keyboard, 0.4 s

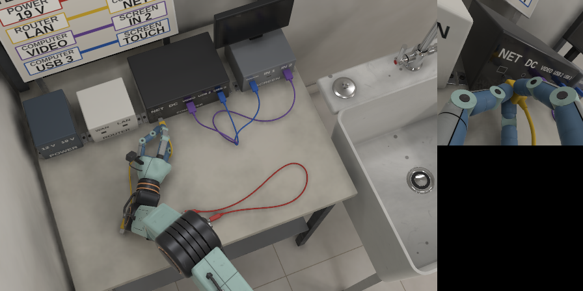R -138 1405 590, 15 4 99, 99 -3 -15, 5, tips 0 -5 145, 12 6 146, -12 5 146. Base. Camera 1454, 1 93 36, 100 -1 0

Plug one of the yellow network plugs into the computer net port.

> a3 r3 w8 q1 x5 thumb 0 2 -1 index -3 -2 -2 middle 3 -1 -2
